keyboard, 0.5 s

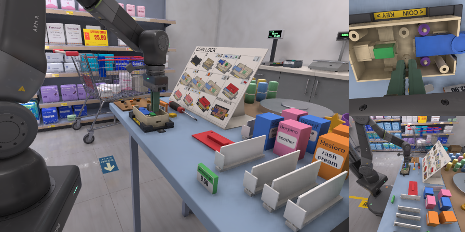R -64 217 701, 0 100 0, -49 0 87, 5. Base. Camera 266, 1 33 94, 100 -3 0

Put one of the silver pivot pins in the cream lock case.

> f5 z15
